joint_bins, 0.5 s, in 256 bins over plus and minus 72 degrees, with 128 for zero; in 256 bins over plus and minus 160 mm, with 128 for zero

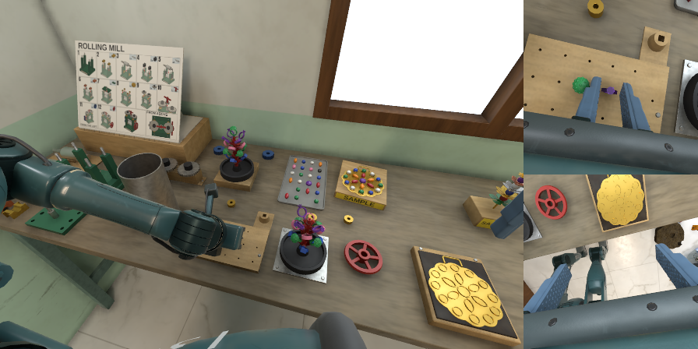R joints -26 123 34 117 -62 80 -138, 377 -299 286, 0 0 -100, 0 -100 0, 110. L joints 79 53 -115 130 -156 71 -82, 412 194 53, 57 2 -82, 3 -100 0, 26. Torso joints 459. Base. Head 16 41. Camera 110 23 544, 72 20 -66, 27 -96 0

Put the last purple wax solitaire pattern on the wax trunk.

128 128 128 128 128 128 128 255 125 127 127 125 125 127 129 60 128 128 128 128 128 128
